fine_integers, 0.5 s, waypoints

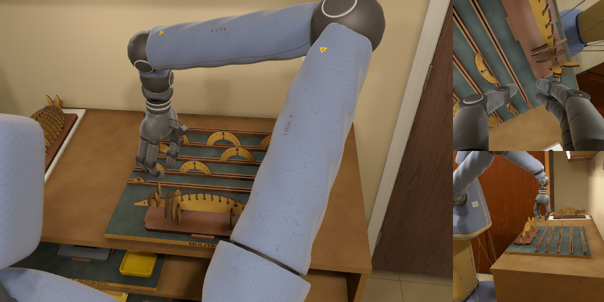R 672 20 131, -9 7 -99, -88 46 11, 35, tips 0 -34 177, 15 24 178, -15 24 179. Base. Camera -147 -307 905, 75 14 -65, 15 -99 -4
67191,2004,13074,15960,-26469,-1638,3523,0,-3361,17690,1517,2376,17834,-1517,2449,17862,0,0,0

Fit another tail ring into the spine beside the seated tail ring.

70121,10745,7076,21594,-22213,-654,1450,0,-2031,17595,1517,1721,17832,-1517,1764,17862,1,-3,-6
